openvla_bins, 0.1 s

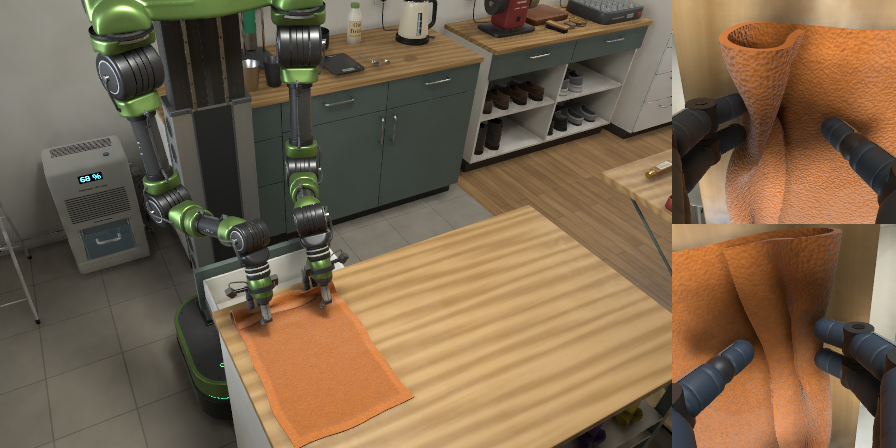R -199 229 1436, -10 67 73, -44 -69 57, 41, tips 0 -30 145, 12 28 146, -12 29 146. L -52 191 1488, -9 70 71, 44 67 -60, 51, tips 0 35 146, 12 -34 147, -12 -34 147. Base. Camera 1901, 2 -78 -62

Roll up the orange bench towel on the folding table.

128 129 129 117 131 123 79 128 128 128 128 128 128 128 128 128 128 129 129 118 131 124 105 128 128 128 128 128 128 128 128 128 128 128 128
